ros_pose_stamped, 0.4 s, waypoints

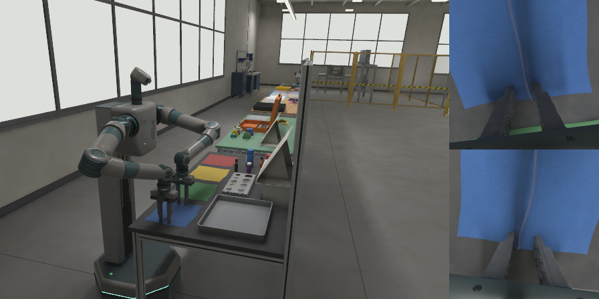R 392 -400 14, 0 0 -100, 100 -6 0, 34. L 404 -181 14, 0 0 -100, -100 5 0, 33. Base. Camera 990 -1729 832, -21 93 -29, 97 23 3
right_pose: {position: {x: 0.3924, y: -0.3996, z: 0.0136}, orientation: {x: 0.727, y: 0.687, z: -0.001, w: 0.001}}
right_gripper: {position: 0.0342}
left_pose: {position: {x: 0.4042, y: -0.1812, z: 0.0136}, orientation: {x: 0.687, y: -0.726, z: 0.001, w: 0.002}}
left_gripper: {position: 0.0333}
base: {forward: 0.0000, left: 0.0000, turn_left: 0.000}

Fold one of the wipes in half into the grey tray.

right_pose: {position: {x: 0.3922, y: -0.4000, z: 0.0114}, orientation: {x: 0.727, y: 0.687, z: -0.001, w: 0.000}}
right_gripper: {position: 0.0272}
left_pose: {position: {x: 0.4044, y: -0.1812, z: 0.0117}, orientation: {x: 0.687, y: -0.726, z: 0.001, w: 0.002}}
left_gripper: {position: 0.0283}
